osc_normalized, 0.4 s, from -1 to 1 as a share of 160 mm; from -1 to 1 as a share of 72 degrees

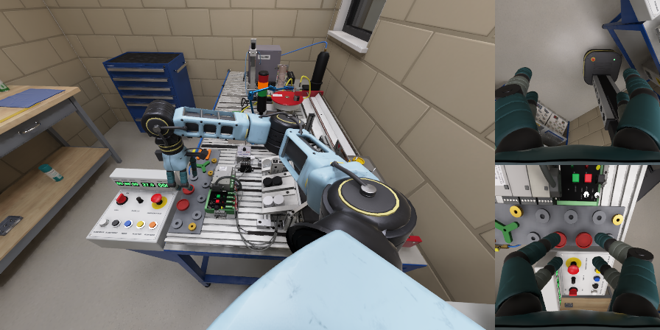R 489 -163 150, -1 -1 -100, -69 73 1, 42, tips 19 -29 131, 19 29 131, -19 29 131, -19 -29 131. L 379 301 304, 0 0 -100, 0 -100 0, 112, tips 19 66 131, 19 -66 131, -19 -66 131, -19 66 131. Base. Head -46 46. Camera 110 -57 571, 48 -50 -72, -72 -70 0

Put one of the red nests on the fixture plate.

[0.065, 0.152, -0.338, 0.000, 0.000, -0.009, 0.24, 0.000, 0.000, 0.000, 0.000, 0.000, 0.000, 0.000, 0.000, 0.000, 0.000, 0.000, 0.000, 0.000, 0.005, -0.001, 0.000, 0.000, 0.000, -1.00, 0.000, 0.000, 0.000, 0.000, 0.000, 0.000, 0.000, 0.000, 0.000, 0.000, 0.000, 0.000, 0.000, 0.000, 0.000, 0.000, 0.000]
